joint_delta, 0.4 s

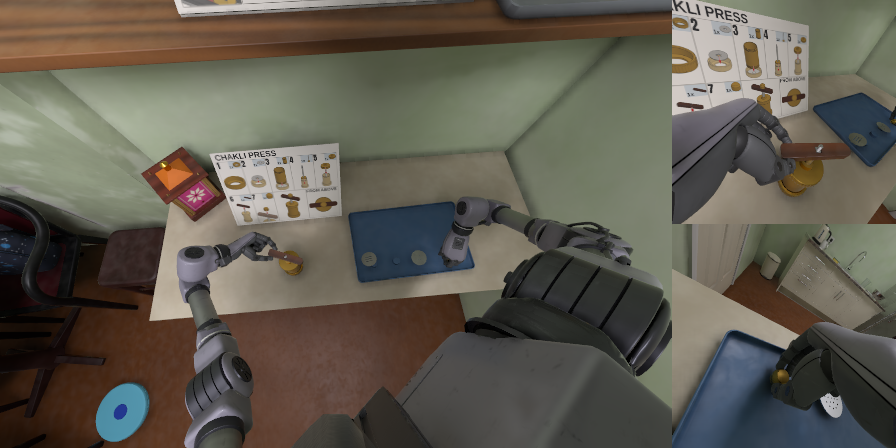R joints -32 50 62 -97 78 16, 72 -493 26, 0 0 -100, -60 80 0, 18, tips 15 30 124, 22 63 125, 5 62 125, -12 42 57, -27 38 52. L joints 34 -4 35 -133 81 136, 487 -19 149, -62 -36 -70, -61 78 14, 6, tips 14 -32 123, 22 -62 125, 5 -44 64, -12 -42 56, -27 -39 52. Torso joints 626. Base. Camera 201 -38 913, 26 -25 -93, -68 -73 0

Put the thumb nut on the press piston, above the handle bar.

R454550696520472697484t504533485i498480493m500483492r500501499l500501499 L501500499500500499494t506466485i497533482m500500500r500499500l500500499 B500500500
